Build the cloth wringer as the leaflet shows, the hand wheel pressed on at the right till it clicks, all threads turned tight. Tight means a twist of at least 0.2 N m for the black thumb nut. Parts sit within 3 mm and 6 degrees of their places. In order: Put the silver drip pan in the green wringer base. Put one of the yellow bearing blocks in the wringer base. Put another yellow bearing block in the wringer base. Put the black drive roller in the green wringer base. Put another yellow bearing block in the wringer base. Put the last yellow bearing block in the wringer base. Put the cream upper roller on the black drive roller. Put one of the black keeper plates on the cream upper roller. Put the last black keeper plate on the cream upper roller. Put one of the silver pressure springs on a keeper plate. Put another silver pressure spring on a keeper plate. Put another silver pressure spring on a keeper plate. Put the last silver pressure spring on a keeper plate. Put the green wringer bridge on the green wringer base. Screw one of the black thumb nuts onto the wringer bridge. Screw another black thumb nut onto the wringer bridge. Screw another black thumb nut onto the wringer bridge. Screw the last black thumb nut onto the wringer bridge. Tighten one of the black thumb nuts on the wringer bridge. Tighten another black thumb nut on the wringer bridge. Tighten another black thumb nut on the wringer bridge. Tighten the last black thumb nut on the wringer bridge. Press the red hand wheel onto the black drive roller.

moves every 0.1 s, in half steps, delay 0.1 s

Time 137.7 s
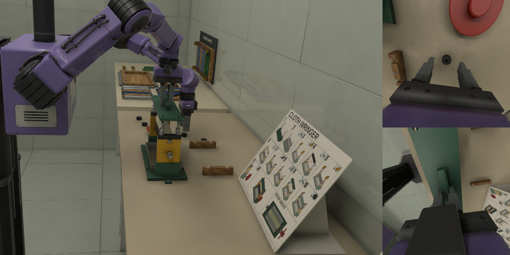C519 R485599591500600500598500519015e462518514 L504645664500600500481500598059e430551674

R500510498
R498504499
hold
hold
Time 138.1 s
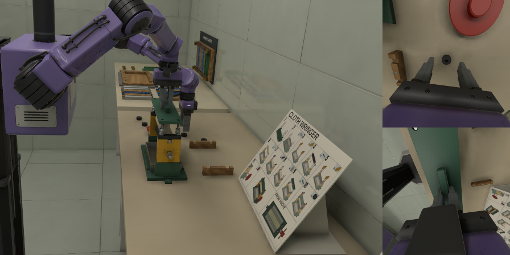C519 R485601591500600500598500519015e462519515 L504645664500600500481500598059e430551674

R500496500
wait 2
R498502499
R498508499
R498514499
R500516500
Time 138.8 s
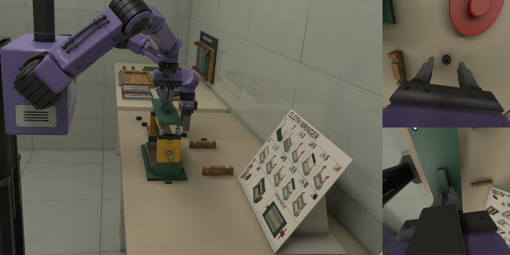C519 R485602591500600500598500519015e462519515 L504645664500600500481500598059e430551674

R500514500
R498512500
hold
hold
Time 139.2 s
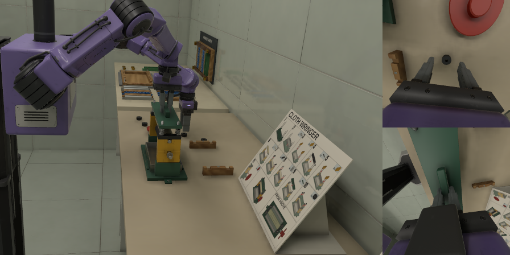C519 R485605591500600500598500519015e463520515 L504645664500600500481500598059e430551674

R500496498
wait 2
R500498498
R498502500
hold
